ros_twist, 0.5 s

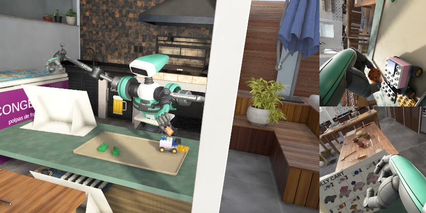R 580 -421 339, 20 80 -57, 97 -25 -1, 22, tips 16 21 106, 17 73 107, 6 44 74, -10 40 66, -22 39 59. L 520 425 118, 5 61 -79, -100 6 -2, 16, tips 15 -25 124, 16 -66 125, 6 -45 63, -10 -43 56, -22 -42 51. Base. Camera 1620 1019 568, -83 -49 -25, -53 85 7

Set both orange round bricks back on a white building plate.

right_twist: {linear: {x: 0.000, y: 0.000, z: 0.000}, angular: {x: 0.00, y: 0.00, z: 0.00}}
right_gripper: {position: 0.023}
right_thumb: {thumb_x: 0.000, thumb_y: 0.000, thumb_z: 0.000}
right_index: {index_x: 0.000, index_y: 0.000, index_z: 0.000}
right_middle: {middle_x: 0.000, middle_y: 0.000, middle_z: 0.000}
right_ring: {ring_x: 0.000, ring_y: 0.000, ring_z: 0.000}
right_little: {little_x: 0.000, little_y: 0.000, little_z: 0.000}
left_twist: {linear: {x: -0.004, y: 0.015, z: 0.004}, angular: {x: -0.91, y: 0.11, z: -0.31}}
left_gripper: {position: 0.001}
left_thumb: {thumb_x: 0.000, thumb_y: 0.000, thumb_z: 0.000}
left_index: {index_x: 0.000, index_y: 0.000, index_z: 0.000}
left_middle: {middle_x: 0.000, middle_y: 0.000, middle_z: 0.000}
left_ring: {ring_x: 0.000, ring_y: 0.000, ring_z: 0.000}
left_little: {little_x: 0.000, little_y: 0.000, little_z: 0.000}
cmd_vel: {linear: {x: 0.000, y: 0.000}, angular: {z: 0.000}}
